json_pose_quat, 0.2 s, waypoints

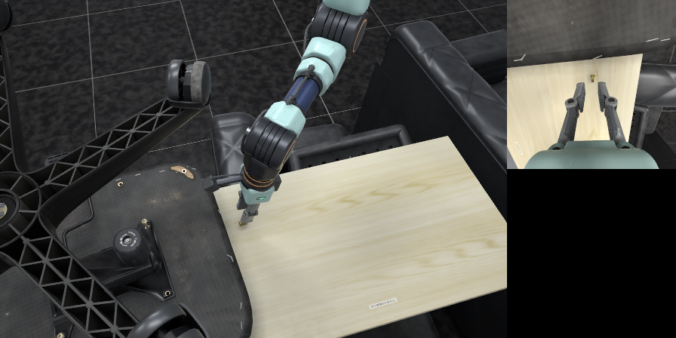R 226 345 73, 20 5 -98, 27 -96 1, 22. Base. Camera 213 749 852, 0 -55 -84, -100 1 0
{"arm": {"position": [0.226, 0.345, 0.073], "rotation": [0.011, -0.985, -0.137, -0.102], "gripper": 0.022}, "base": [0.000, 0.000, 0.000]}

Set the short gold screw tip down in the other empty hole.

{"arm": {"position": [0.226, 0.345, 0.066], "rotation": [0.011, -0.985, -0.136, -0.103]}}
